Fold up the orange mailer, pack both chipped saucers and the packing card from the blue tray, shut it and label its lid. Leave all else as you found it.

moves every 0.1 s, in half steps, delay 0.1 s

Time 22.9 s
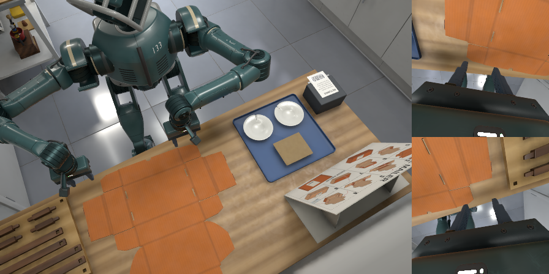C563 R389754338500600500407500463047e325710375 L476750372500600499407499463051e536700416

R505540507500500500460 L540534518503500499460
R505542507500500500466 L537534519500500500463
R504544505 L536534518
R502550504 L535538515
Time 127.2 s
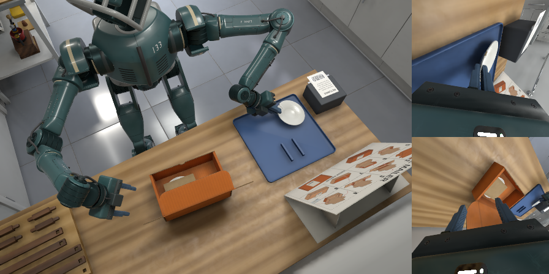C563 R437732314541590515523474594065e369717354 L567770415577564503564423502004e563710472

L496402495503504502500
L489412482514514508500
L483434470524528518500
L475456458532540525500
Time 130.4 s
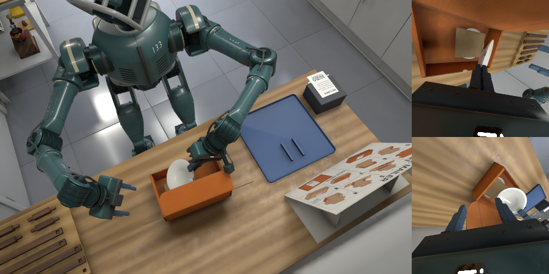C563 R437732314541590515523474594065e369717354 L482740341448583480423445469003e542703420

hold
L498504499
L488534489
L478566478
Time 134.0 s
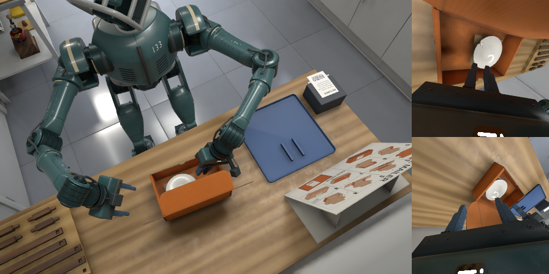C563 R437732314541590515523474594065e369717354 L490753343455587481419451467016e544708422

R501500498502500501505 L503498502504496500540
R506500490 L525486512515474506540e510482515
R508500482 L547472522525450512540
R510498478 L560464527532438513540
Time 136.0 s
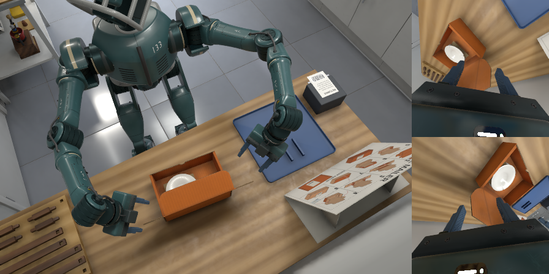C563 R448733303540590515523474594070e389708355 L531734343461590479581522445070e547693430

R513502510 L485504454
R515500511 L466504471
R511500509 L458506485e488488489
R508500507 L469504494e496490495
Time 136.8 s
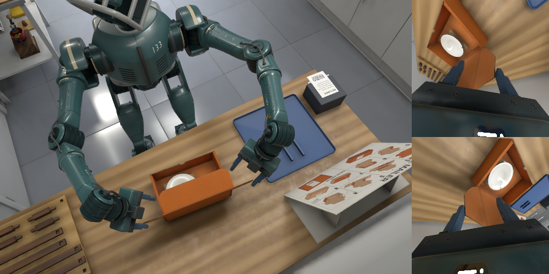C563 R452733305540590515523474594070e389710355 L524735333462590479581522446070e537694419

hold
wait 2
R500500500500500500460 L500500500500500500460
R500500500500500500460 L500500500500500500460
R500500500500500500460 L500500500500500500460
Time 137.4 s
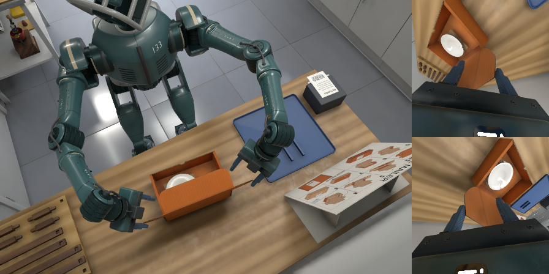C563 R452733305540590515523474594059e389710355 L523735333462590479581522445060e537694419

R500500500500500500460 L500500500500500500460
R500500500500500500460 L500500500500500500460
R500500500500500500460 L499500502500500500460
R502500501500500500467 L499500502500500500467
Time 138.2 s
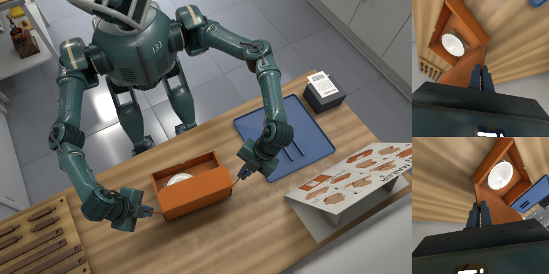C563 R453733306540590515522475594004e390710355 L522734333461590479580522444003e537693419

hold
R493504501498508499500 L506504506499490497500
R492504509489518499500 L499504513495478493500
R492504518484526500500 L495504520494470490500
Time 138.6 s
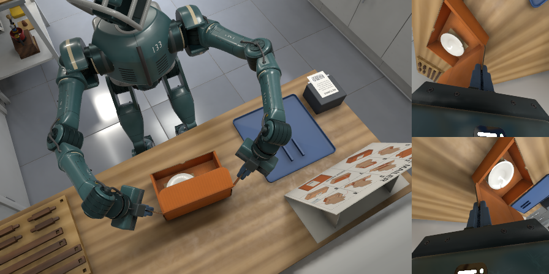C563 R453733307541591511524478595003e388710355 L522734333464590477583519447002e538693420

R494504522482532499500 L493504521494466490500
R498506524484540500500 L488506521494456490500
R502506529486550501500 L483506522495446488500
R506508531484556500500 L479510520494442490500
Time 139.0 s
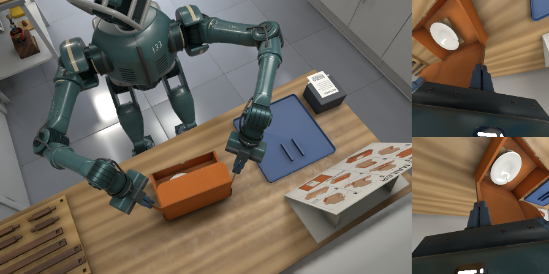C563 R452732312540591487548491587002e375716354 L518734337480590461595508471002e544686431

R506510533483556497500 L476512521492442491500e478442522
R508512534482554495500 L475516520487444490500e472448512
R510514535479554493500 L475518520484444491500e475466500
R510518535476550489500 L474522522479448493500e483486490
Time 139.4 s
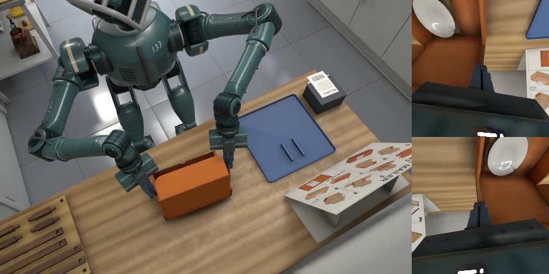C563 R454734320529584454583501555002e370718354 L511735342511584446598499518002e540673437

R508522534475544483500 L475526523473454494500e482492483
R501530535467530481500 L480536528464468491500e484494484
R494538538459516479500 L483544534458482485500e497516480
R489540535458504481500 L486546533461492484500e512544470
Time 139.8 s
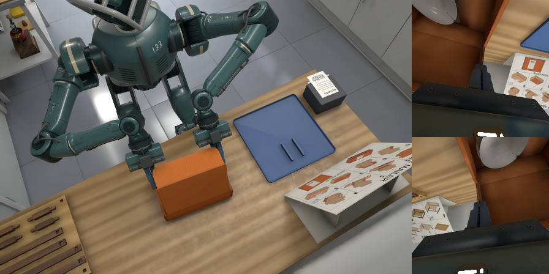C563 R454738327526567430594499534002e370722355 L507739347530566431591501541002e537671435

R491536527465500485500 L491542525465498485500
R493532524468500487500e479514504 L493538521468500487500
R496522516482500492500e487492499 L495526513482498492500
Re497488498 L497512505497498498500
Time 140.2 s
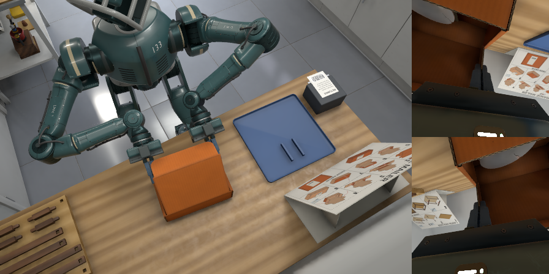C563 R452745333531541414594498533002e364729356 L504747353536540416591503541002e539681428

hold
hold
R500500504503498499540
R497498510503498499540
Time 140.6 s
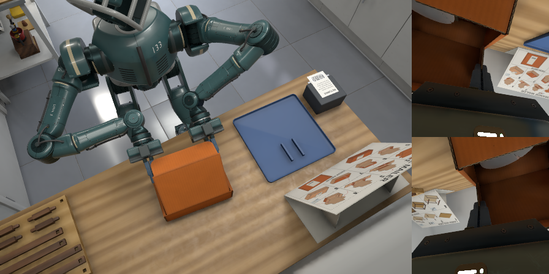C563 R452745333532540414594497533002e364728356 L504747353537540416591504542002e539682427

R487486532502500501540e501484498
R473476551502500501540e493464496
R453482538509494505534e453462506
R438492508516488509500e414472522
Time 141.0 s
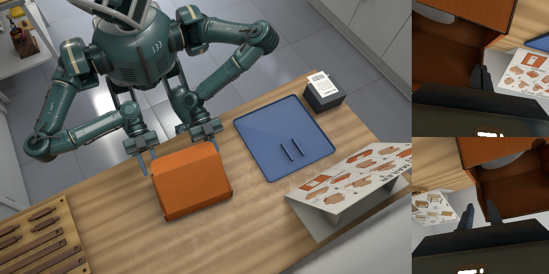C563 R448742341533541415594497535035e363724356 L504747353537540416591504541002e539682427

R435492481521480519500e394466536
R444484466526472531500
R464464461527464541500 L500506500
R488444465526458547500
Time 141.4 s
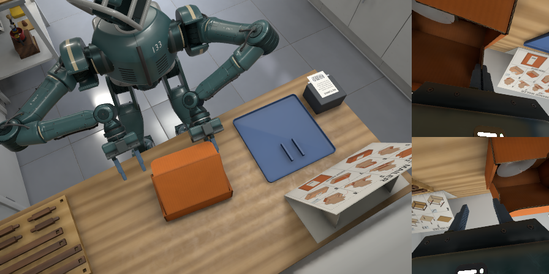C563 R435739336537561430586507551055e343716363 L504747353537540416591504542002e539682427

R508438477522454550500
R522442490518450549500
R536448502514446547500
R545450510513446546500
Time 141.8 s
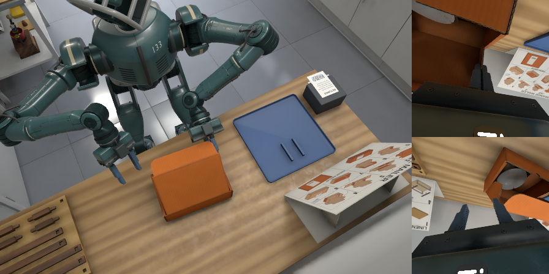C563 R438725332531583454556523580055e347704362 L504747353537540416591504542002e539682427

R549452512511444545500
R552460514511444541500
R564488520512450532500
R576516525510456527500
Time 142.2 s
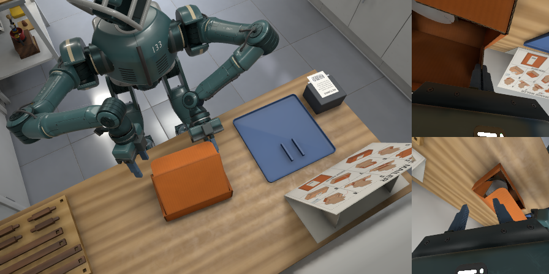C563 R449716336518595473509526596055e368693358 L504747353537540416591504542002e539682427

R583530524511458525500
R581530523513460521500
R577532523512464516500
R564532520509472512500
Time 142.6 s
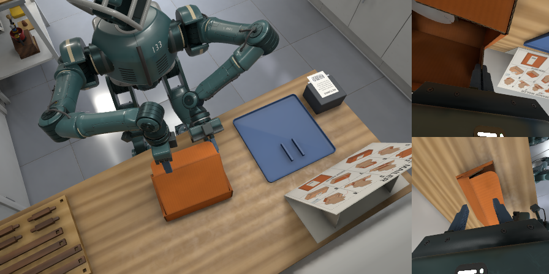C563 R467722341507599486474515595055e391692359 L504747353537540416591504542002e539682427

R545536519505482507500
R523538516
R509534512497500498500
R502524513493500496500
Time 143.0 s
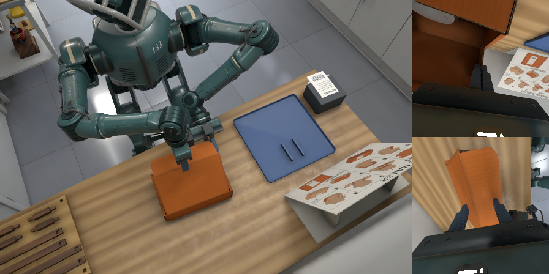C563 R476730346503599490463511592055e402695361 L504747353537540416591504542002e539682427

R500514509
hold
hold
L499504502503500499540
L498502508503500499540
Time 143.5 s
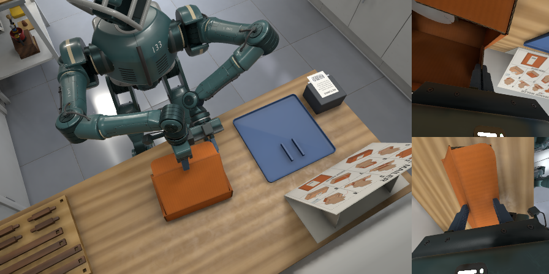C563 R476732347505599487463514592055e401696360 L504747353537540416591504542002e539682427

L488490533503500499540
L483476555503500502540
L509480558507500508540e529484554
R500500500 L541494549509502517540e568514591
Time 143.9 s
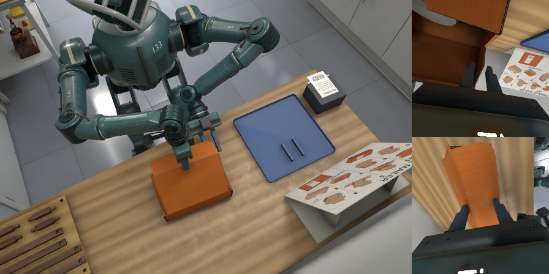C563 R476732347505599487463514592056e401696360 L501744359536541416591504541030e540680429

L566506538511506525540e590544629
L579514527515508529532
R499502502498500499500 L579522499525508528500e552550615
R499506506495500497500 L570528466534510526500e527542554
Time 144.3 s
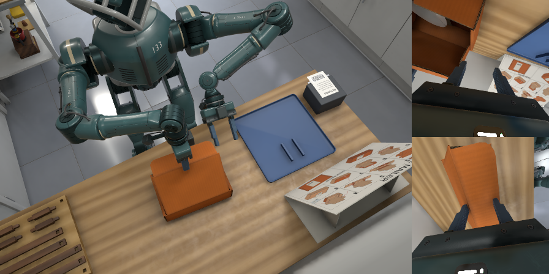C563 R476732347505599487463514592056e400696359 L517746368523557421591517539070e558690460

R496510507493500496500 L562532439541512525500e509528496
R496512507492500498500 L559532425544514523500e496520450
R497512505492500498500 L547532417543514522500e485514418
R497512505492500498500 L533534413537512519500
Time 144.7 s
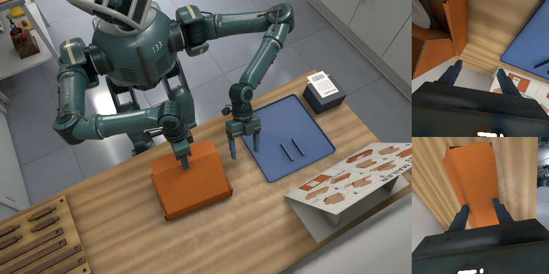C563 R475734348507598482464520591056e398697359 L530752356507578438590522537080e558694457

R497514505495500497500 L523534412533510512500
R497514505495500497500 L513534413528508507500
R498512503494500499500 L499534417524506507500
R497512505492500498500 L480532422519506504500
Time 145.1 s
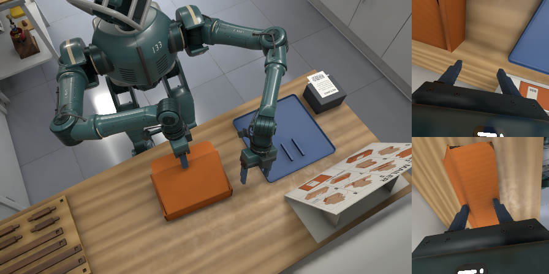C563 R475736350510597476464526590056e396697358 L536759337493591460590522536080e550698433

R497512505492500498500 L452528434513504501500
R497514505493500496500 L419522449507502499500
R498514503493500496500 L399518459
R498514503494500499500 L394516463
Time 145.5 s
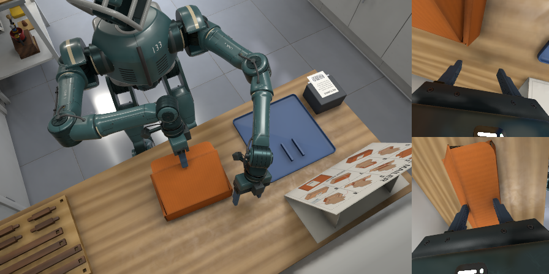C563 R474738351512595470465532588056e394698358 L526765322489595470591521536080e535704413

R498514503494500499500 L406514472
R498514503492500498500 L433510489
R499514502492500498500 L454504504
R499514502494500499500 L467502513
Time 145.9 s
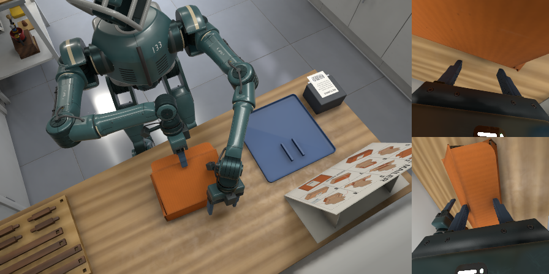C563 R474741352514592464466538586056e393698357 L506768316490595470591521536080e525705406

R499512502495500497500 L477502512
L492500507
R500504500
hold
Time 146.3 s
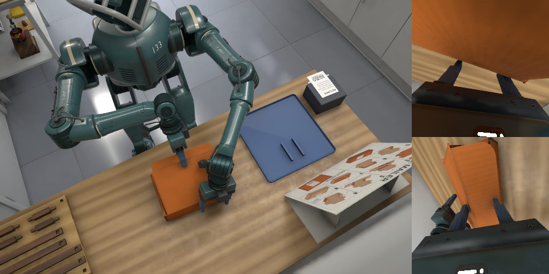C563 R474743352516590461467543584056e392699357 L501768319490595470591521536080e525704407

hold
R503516495494500499500
R504528489489500496500
R507530483490500497500
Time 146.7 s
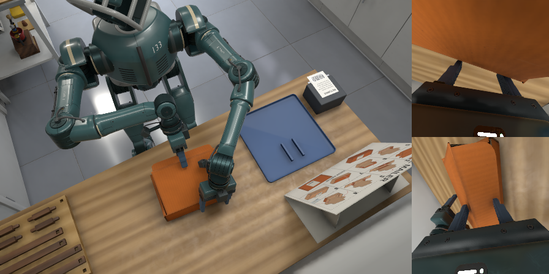C563 R474745352517589458467546583056e392700357 L501768319490595470591521536080e525704407

R506526481492500498500
R505528487487500495500
R500530496483500493500
R499526502
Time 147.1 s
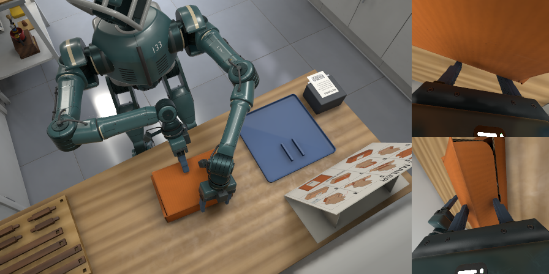C563 R475750349520584450469554578056e392702356 L501768319490595470591521536080e525704407

R498520503502500501500
R497518505518500508500
R496518507529500514500
R495522509535500515500
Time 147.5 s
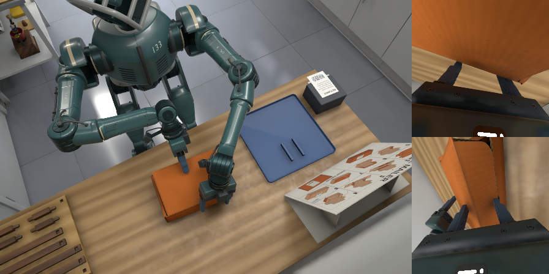C563 R475751350519586453469551580057e392703356 L501768319490595470591521535080e525704407

R495524509538500517500
R495528509540500518500
R494534510540500518500
R494544510540500518500
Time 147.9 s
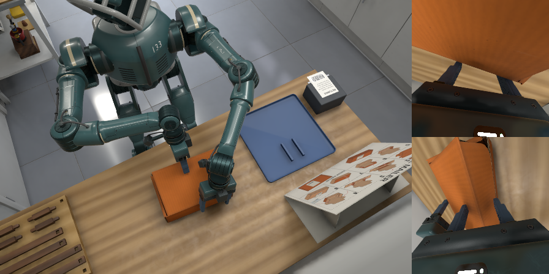C563 R475750350512596473465530589058e394704356 L501768319490595470591521535080e525704407

R493554512540500518507
R493566512540498518500
R493580512537498516500
R493594512531498515500
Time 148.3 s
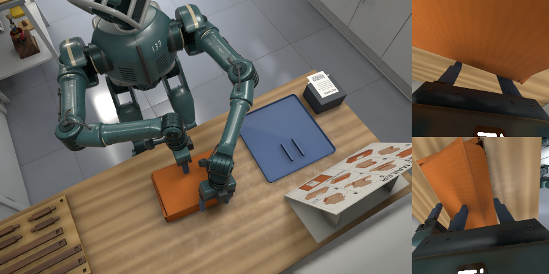C563 R475749351506599488464513593058e397705357 L501768319490595469591521535080e525704407

R503506495500500500500 L503506495502500501500
L502508497
hold
hold
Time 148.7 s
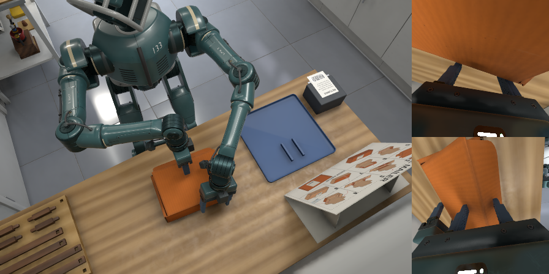C563 R475750350506599487465515592056e397705357 L501769318489595470591521535080e525705407

hold
R500498500500500500540
R499496502489498496540
R496492502477496492540
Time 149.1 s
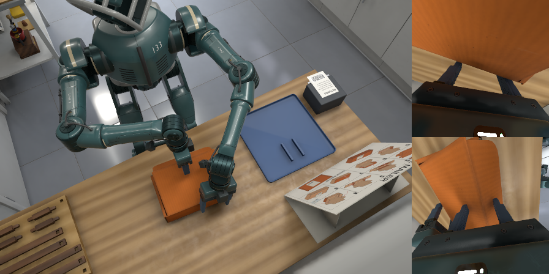C563 R475749350507599487465515592060e397705357 L501768318490595470591521535080e525704407

R496490502473496491535
R496490502475498491500
R497494501483498493500
R498498499492500498500
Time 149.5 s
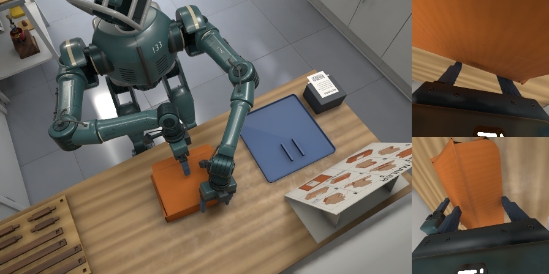C563 R474747351514594469464534587096e393702356 L501768318490595470591521535080e525704407

L500500500
hold
hold
hold
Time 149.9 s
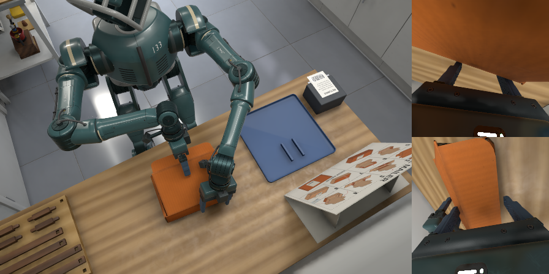C563 R474747351514593467464536586100e393702356 L501768318490595470591521535080e525704407

hold
hold
R499502502
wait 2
R503500490498500499460
R507498479497500498460
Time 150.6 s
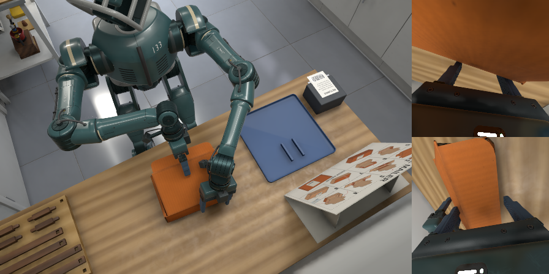C563 R474747350514593467464536586100e393702356 L501768318490595470591521535080e525704407

R509494475497500498460
R510494478494500499460
R504506489492500498490
R498520503495500497490
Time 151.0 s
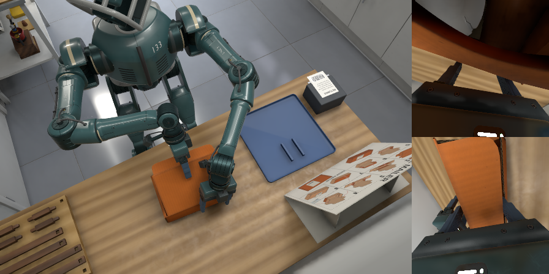C563 R476745345516590461465543584081e393701357 L501768318490595470591521535080e525704407

R498524508497500498490
R498522508497500501490
R498520508503500502490
hold
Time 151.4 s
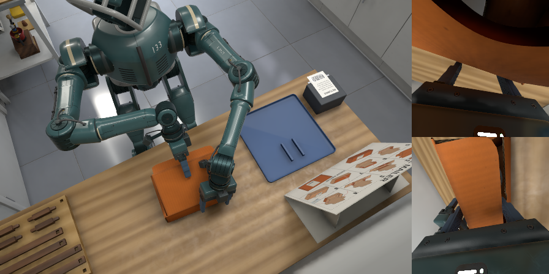C563 R476747346520586453467551580079e392701356 L501768318490595470591521535080e525704407

hold
R497510505510500506521
R497506505512500507500
R494496515524500511500
R491482525537500516500
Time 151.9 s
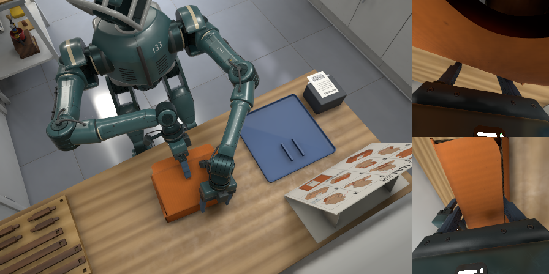C563 R476748346519587455467548581091e392702356 L501769318490595470591521535080e525704407

R489478528541500517500
R490478526541500517500
R490478526537500516500
R492480523533500514500
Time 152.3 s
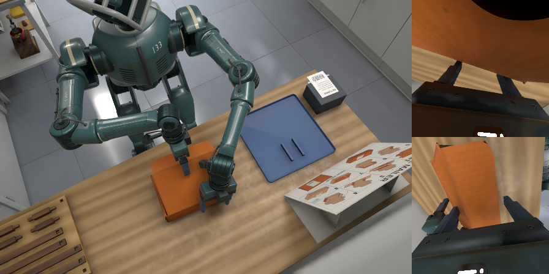C563 R473743352508598483462519591100e395701357 L501768318490595470591521535080e525704407

R494488515522500510500
R497496505509500505500
hold
hold
